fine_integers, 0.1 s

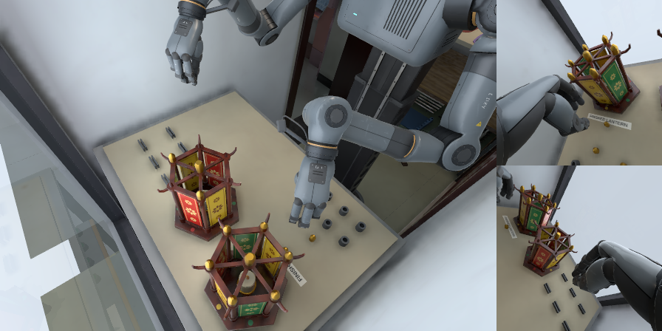R 574 -199 337, 0 1 -100, 87 50 0, 0, tips 17 41 123, 24 53 125, 6 50 124, -13 41 61. L 549 203 211, 6 4 -100, -73 -68 -7, 27, tips 17 -25 124, 26 -69 125, 6 -69 125, -13 -40 66. Base. Camera 827 353 748, -39 -47 -79, -80 60 4
57432,-19894,33673,-15748,-27139,-62,0,1657,4138,12289,2397,5256,12459,560,5004,12376,-1334,4145,6066,54947,20328,21095,-28285,12312,-550,2743,1686,-2506,12354,2555,-6926,12458,560,-6873,12455,-1310,-4015,6646,0,0,0

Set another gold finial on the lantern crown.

57509,-19946,33655,-15748,-27129,-62,0,1760,4436,12195,2398,4978,12392,560,4930,12335,-1340,4165,6071,54931,20294,15635,-28945,10854,-386,2759,1672,-2503,12366,2542,-6933,12456,560,-6865,12435,-1322,-4021,6591,-1,0,-7
